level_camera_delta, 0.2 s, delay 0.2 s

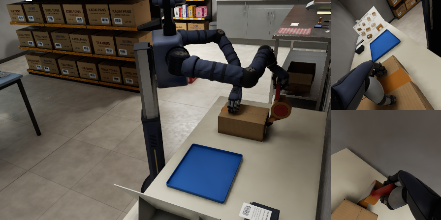R 572 706 1401, -6 100 3, 88 7 -47, 16, tips 14 30 124, 23 61 125, 7 62 124, -10 43 56, -22 41 51. L 343 887 1516, 0 100 0, 44 0 90, 70, tips 15 -3 124, 21 -88 125, 4 -89 125, -13 -90 122, -27 -92 108. Base. Camera 1786, -4 49 87, 100 9 0

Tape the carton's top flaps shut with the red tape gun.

R486499508507500514486t504531487i498485495m499486495r500500500l501499501 L500507502501500500501t499498500i500499500m500499501r500500500l500500500 B500500500
